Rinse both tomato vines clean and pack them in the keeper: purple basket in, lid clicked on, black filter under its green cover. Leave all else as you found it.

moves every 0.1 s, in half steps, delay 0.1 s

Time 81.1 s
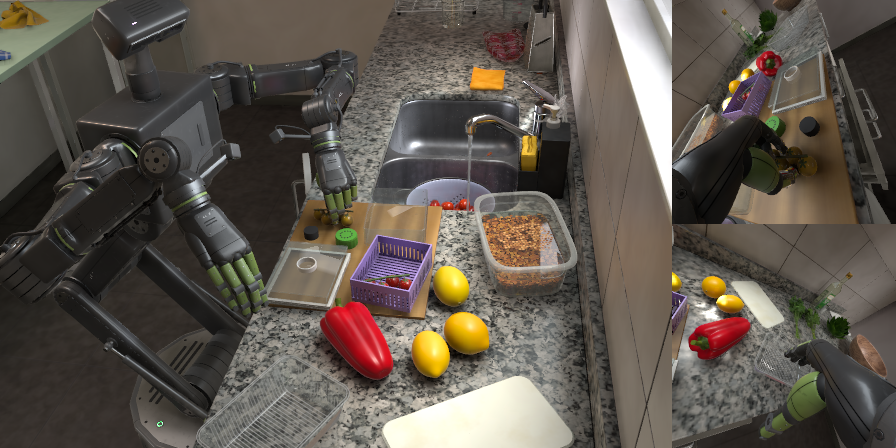C535 R446670454500600500568500426096t515488623i521606624m504606625r487607622l472604602e363661461 L480710553501600493478507597010t515472624i515436626m507457574r491460566l478461560e488670655

Lt500496500i501507500
Lt500496500
Lt500498499i500505498
Lt500494498i501508497m500500498r499499498l501499498
Lt500493498m500500497r500500497
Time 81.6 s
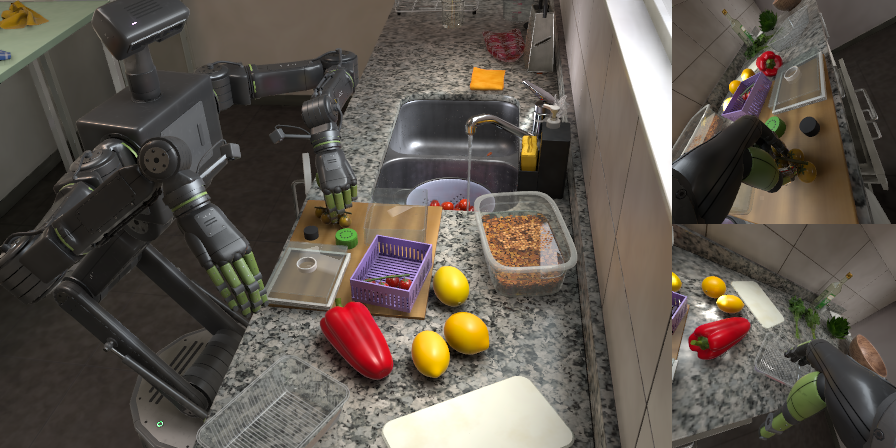C535 R446670454500600500568500426096t515488623i521606624m504606625r487607622l472604602e363661461 L480710553501600493478507597006t515470625i516442626m507457574r491460566l478461559e488670655

Lt500491498i501507498l501500497
Lm500500497r500500497l500500498
Lt501492498m500500497r500500497l500500498
hold
Lm500500497r500499497l500499498
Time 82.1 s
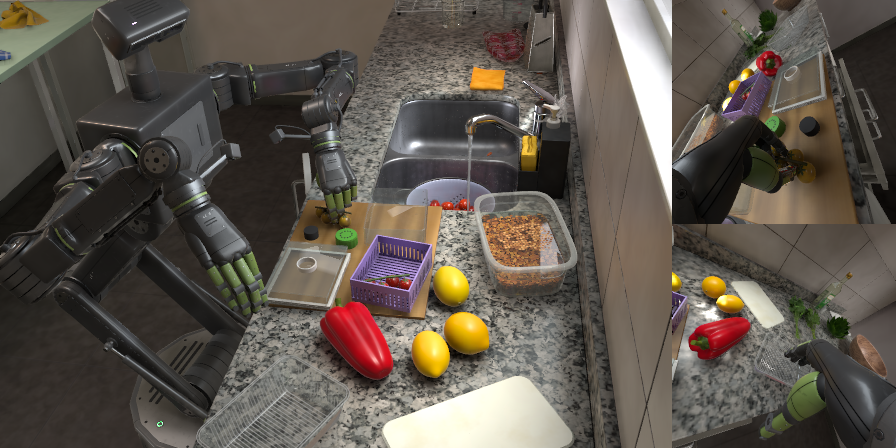C535 R446670454500600500568500426096t515488623i521606624m504606625r487607622l472604602e363661461 L480710553501600493478507597005t515469624i516442626m507457569r490460561l479460556e488670655

hold
L500492502
L500476502500498500500i501508498m500499498r499499499l500499498
L500454502500496500500
L499430504500496500500
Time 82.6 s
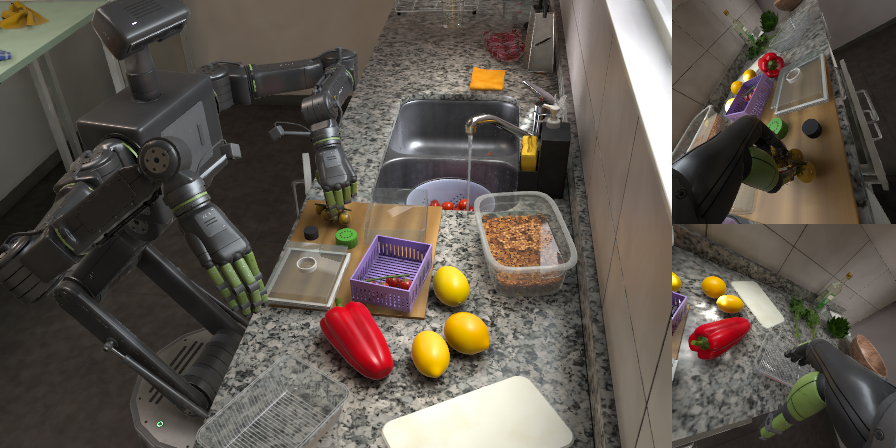C535 R446670454500600500568500426096t515488623i521606624m504606625r487607622l472604602e363661461 L480706553501600493477507597005t515469624i516442626m507456566r490458559l478459553e488669655

L504414507500494500500
L522412520500488500500
L541422535498482500500
L561452552496478499500e486476548
L575480562495474497500
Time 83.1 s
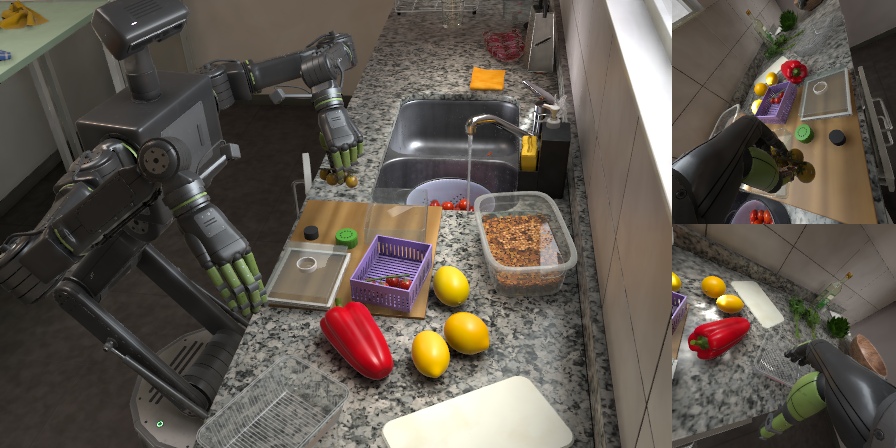C535 R446670453500600500568500426096t515488623i521606624m504606625r487607622l472604602e363661461 L486686557502600492467508594005t515469624i516442626m507455565r490458558l478459553e487659657

L580494567491472496500
L580500567489472493500
L580500567488472491500
L580500567484472490500
L578500567481472487500
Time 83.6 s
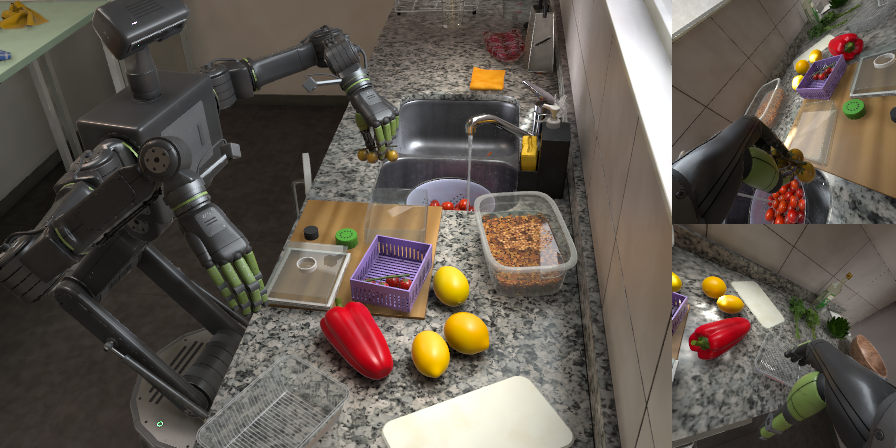C535 R446670454500600500568500426096t515488623i521606624m504606625r487607622l472604602e363661461 L509685575511598484444519581005t515469624i516442626m507455565r490458558l478459553e481661674

L578502567480472483500
L579506565479472478500
L578516559478472474500
L575530548476470471500
L566544533475470469500
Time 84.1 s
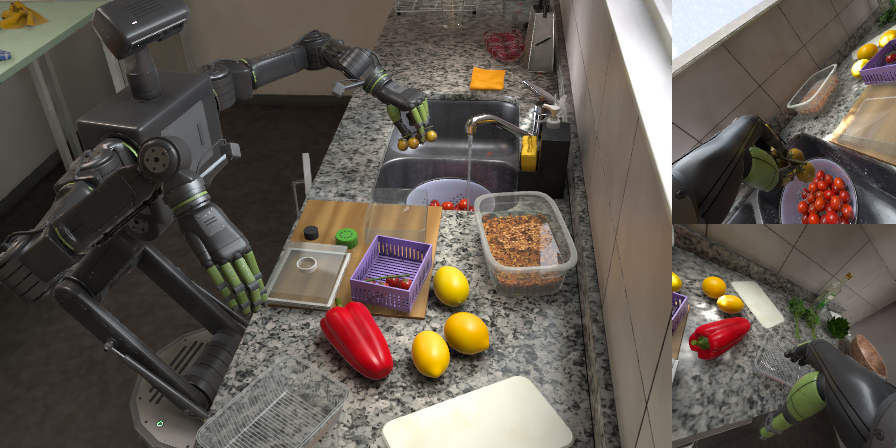C535 R446670454500600500568500426096t515488623i521606624m504606625r487607622l472604602e363661461 L532688591535589471432545558005t515469624i516442626m507455565r490458558l478459553e472669689

L552558513478474466500
L544566499480478466500
L543564486483482471500
L545556478487486478500
L538538479493492486500
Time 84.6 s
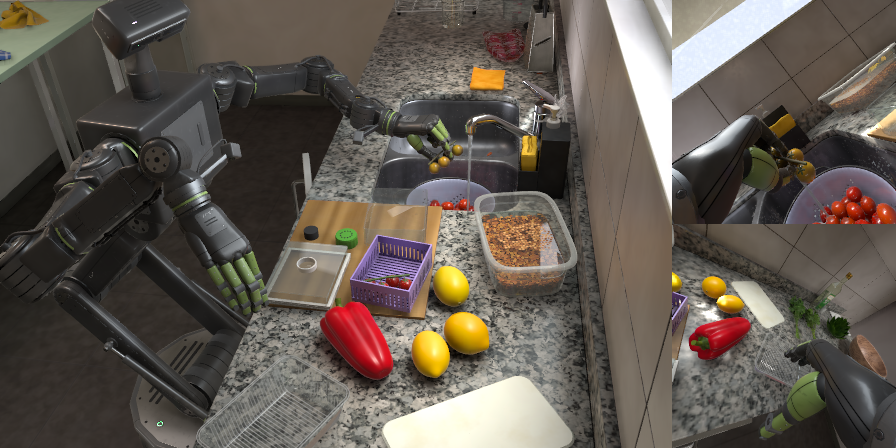C535 R446670454500600500568500426096t515488623i521606624m504606625r487607622l472604602e363661461 L547704592563570466438571533005t515469624i516442626m507455565r490458558l478459553e471685689

L531520485498496493500
L516506492
L504498499
hold
hold
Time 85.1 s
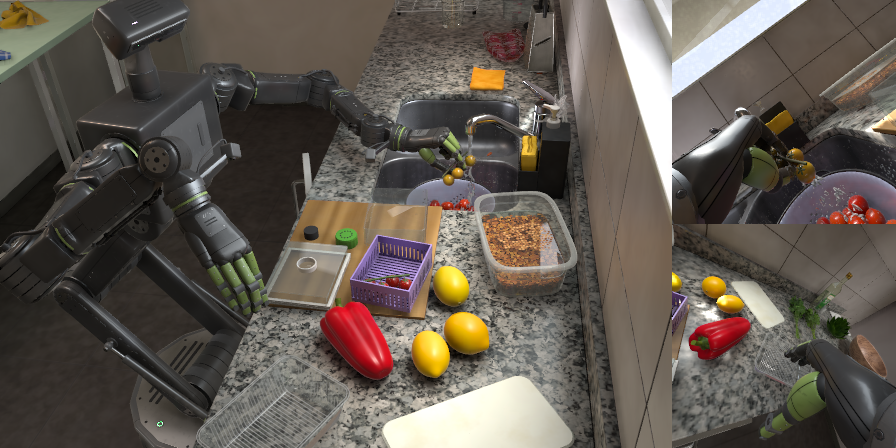C535 R446670454500600500568500426096t515488623i521606624m504606625r487607622l472604602e363661461 L553708589566567467440574530005t515469624i516442626m507455565r490458558l478459553e473693682

L500498500
L502498500
L504498501
L504496501
L504496501
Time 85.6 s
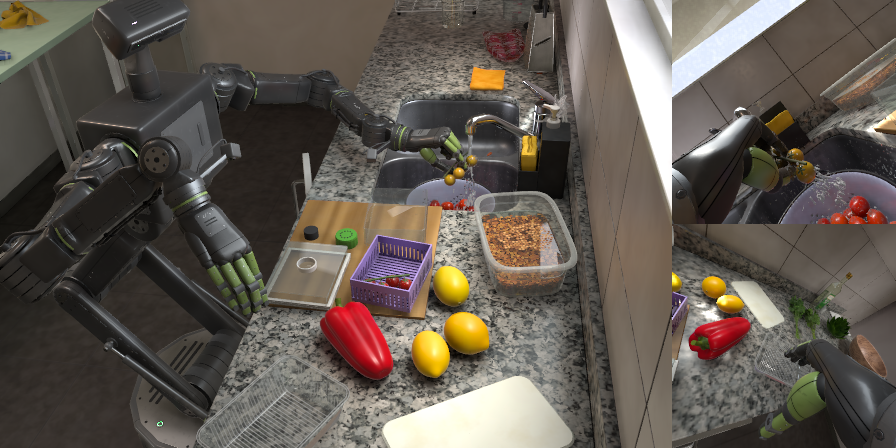C535 R446670454500600500568500426096t515488623i521606624m504606625r487607622l472604602e363661461 L554709589566567467440574530005t515469624i516442626m507456565r490458558l478459553e473693682

L504498501
L504498501
L504496501
L503496503
L505498503
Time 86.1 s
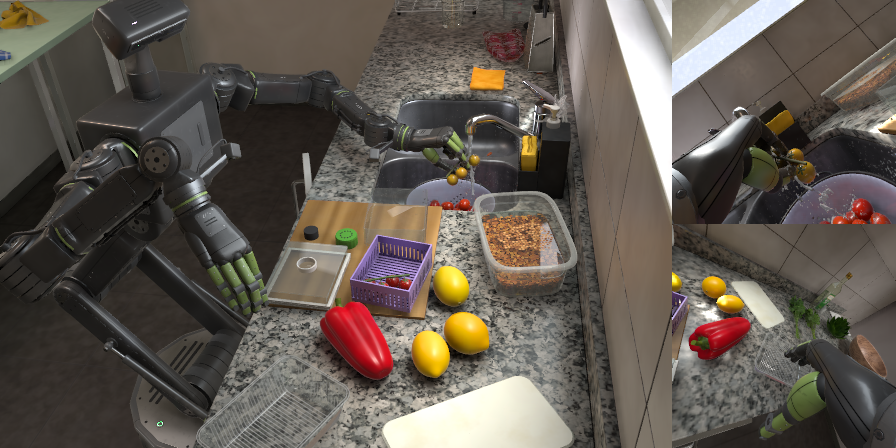C535 R446670454500600500568500426096t515488623i521606624m504606625r487607622l472604602e363661461 L555708589566567467440574530005t515469624i516442626m507456565r490458558l478459553e473693681

L510498511
L510498519
L509498523
L509498521
L509498521
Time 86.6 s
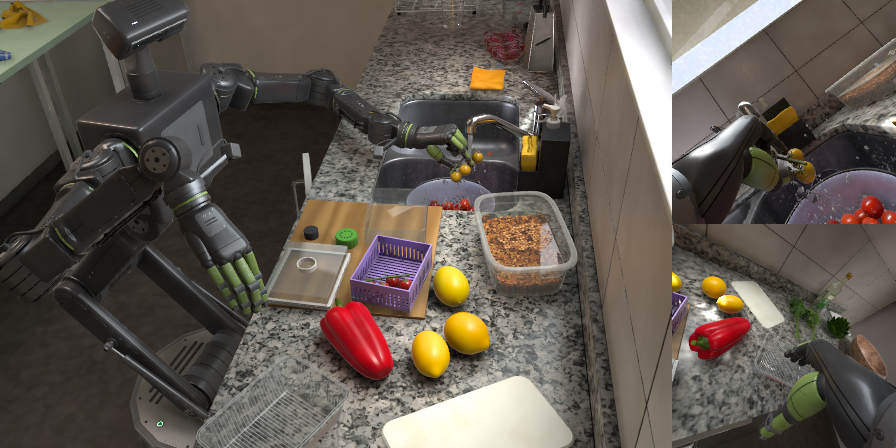C535 R446670454500600500568500426096t515488623i521606624m504606625r487607622l472604602e363661461 L558708592566567467440574530005t515469624i516442626m507455565r490458558l478459553e473692682

L512498519
L514498518
L514496512
L513496507
L510498502
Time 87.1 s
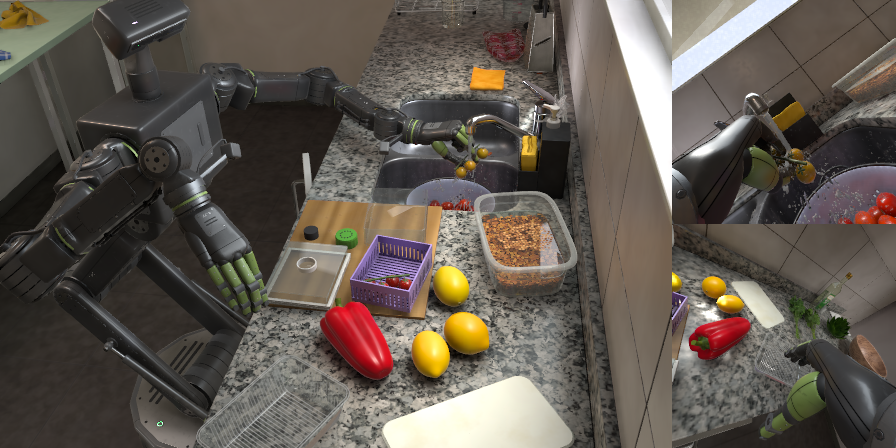C535 R446670454500600500568500426096t515488623i521606624m504606625r487607622l472604602e363661461 L562708596566567467440574530005t515469624i516442626m507455565r490458558l478459553e472692684

L506498501
L506496501
L508496502
L508498502
hold
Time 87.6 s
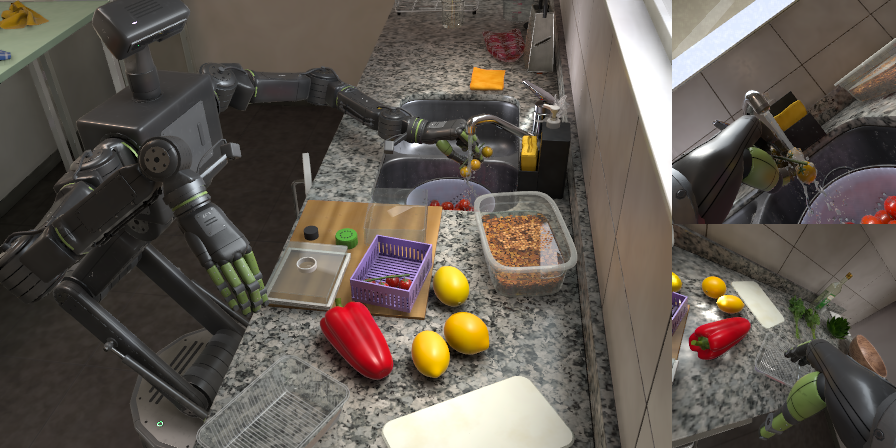C535 R446670454500600500568500426096t515488623i521606624m504606625r487607622l472604602e363661461 L564708596566567467440574530005t515469624i516442626m507455565r490458558l478459553e473692683

hold
L494498500
L490498500
L489498501
L489496501
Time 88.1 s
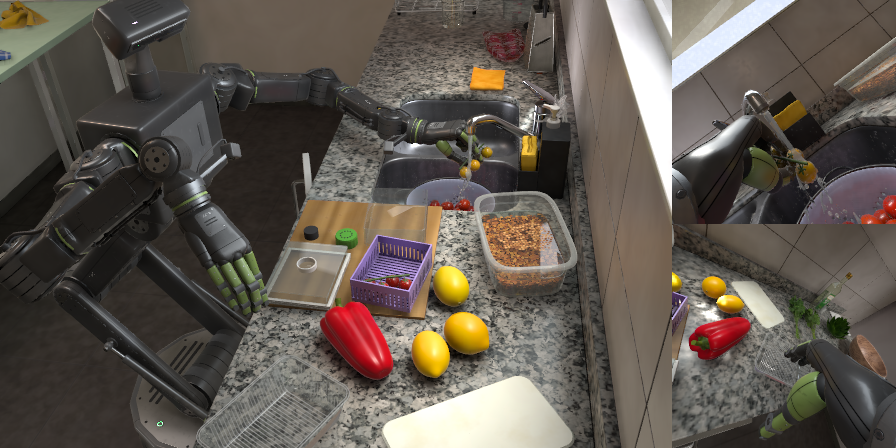C535 R446670454500600500568500426096t515488623i521606624m504606625r487607622l472604602e363661461 L564708596566567467440574530005t515469624i516442626m507456565r490458558l478459553e473692683

L489496501
L491498502
L493498502
hold
hold
